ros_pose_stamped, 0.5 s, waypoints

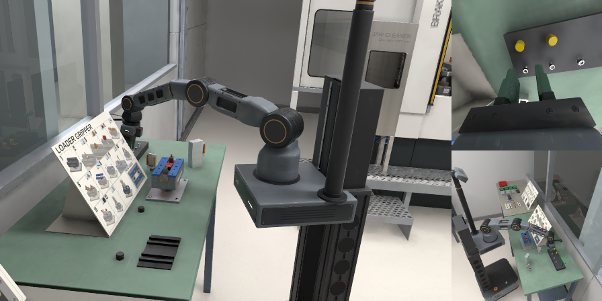R 550 -434 939, 13 -3 -99, -29 -96 -1, 30. Base. Camera 512 1152 1516, -22 -91 -34, -98 21 6
pose: {position: {x: 0.5497, y: -0.4337, z: 0.9388}, orientation: {x: 0.987, y: -0.147, z: 0.067, w: 0.006}}
gripper: {position: 0.0297}
base: {forward: 0.0000, left: 0.0000, turn_left: 0.000}

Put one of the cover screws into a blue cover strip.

pose: {position: {x: 0.5510, y: -0.4294, z: 0.9108}, orientation: {x: 0.987, y: -0.146, z: 0.071, w: 0.011}}
gripper: {position: 0.0247}
